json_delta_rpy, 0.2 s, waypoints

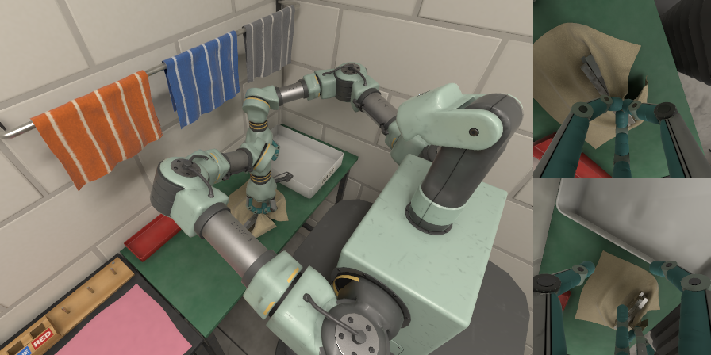R 554 -203 931, 0 -1 -100, -100 0 0, 84, tips 0 -50 147, 43 25 147, -43 25 146. L 432 -63 887, 0 0 -100, -100 -1 0, 1, tips 0 7 143, 8 -2 143, -8 -5 143. Base. Camera 49 362 1625, 45 -53 -72, -78 -62 -3

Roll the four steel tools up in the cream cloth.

{"right": {"position": {"x": 0.0, "y": 0.1, "z": -0.4}, "rotation": {"roll": 0.1, "pitch": 0.3, "yaw": 0.4}, "thumb": {"thumb_x": 0.0, "thumb_y": -0.3, "thumb_z": 0.0}, "index": {"index_x": 0.3, "index_y": 0.3, "index_z": 0.0}, "middle": {"middle_x": -0.3, "middle_y": 0.3, "middle_z": 0.0}}, "left": {"position": {"x": -32.0, "y": 0.0, "z": -5.0}, "rotation": {"roll": 0.2, "pitch": 0.2, "yaw": -0.1}, "grip": 0.19, "thumb": {"thumb_x": 0.0, "thumb_y": -22.0, "thumb_z": -15.6}, "index": {"index_x": -30.3, "index_y": 15.0, "index_z": -27.3}, "middle": {"middle_x": 29.7, "middle_y": 17.6, "middle_z": -26.8}}, "base": {"forward": 0.4, "left": 0.1, "turn_left": 0.0}}
